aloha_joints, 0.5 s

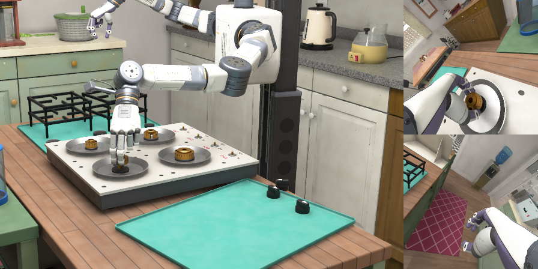R joints 96 77 -72 107 80 -80 29, 531 -399 268, 0 -1 -100, 100 1 0, 31, tips 15 24 124, 24 69 126, 6 69 125, -10 40 66, -21 39 60. L joints 71 57 -60 55 38 -81 70, 620 653 97, 1 1 -100, -26 -97 -2, 37, tips 15 -18 124, 24 -70 125, 7 -71 125, -10 -43 56, -22 -42 51. Torso joints 642. Base. Camera 835 2141 628, -27 -92 -30, -96 28 1
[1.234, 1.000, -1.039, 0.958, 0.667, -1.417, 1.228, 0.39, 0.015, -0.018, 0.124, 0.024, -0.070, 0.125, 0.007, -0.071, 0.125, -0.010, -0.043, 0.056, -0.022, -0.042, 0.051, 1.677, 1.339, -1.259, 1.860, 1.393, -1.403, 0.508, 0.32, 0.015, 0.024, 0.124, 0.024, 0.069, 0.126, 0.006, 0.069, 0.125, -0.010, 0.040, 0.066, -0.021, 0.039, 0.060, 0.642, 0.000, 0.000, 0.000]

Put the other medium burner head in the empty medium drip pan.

[1.212, 0.997, -1.037, 0.952, 0.665, -1.396, 1.239, 0.24, 0.016, -0.031, 0.122, 0.023, -0.064, 0.124, 0.006, -0.064, 0.123, -0.010, -0.044, 0.055, -0.021, -0.042, 0.051, 1.677, 1.339, -1.259, 1.860, 1.393, -1.402, 0.508, 0.32, 0.015, 0.023, 0.125, 0.024, 0.070, 0.126, 0.006, 0.069, 0.125, -0.010, 0.040, 0.065, -0.021, 0.039, 0.060, 0.642, 0.000, 0.000, 0.000]
